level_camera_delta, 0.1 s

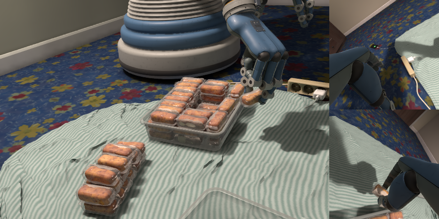R 224 406 860, -17 98 -4, 52 6 -85, 11, tips 27 49 198, 28 101 200, 11 70 109, -19 67 96. L 414 306 1284, 0 100 0, -87 0 49, 154, tips 26 17 196, 37 -167 198, 7 -168 200, -22 -169 194. Camera 546, -4 45 89, 100 9 0

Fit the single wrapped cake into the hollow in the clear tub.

R481480513501522502496t500503499i500498499m500500499r500499501 L500500500500500500500
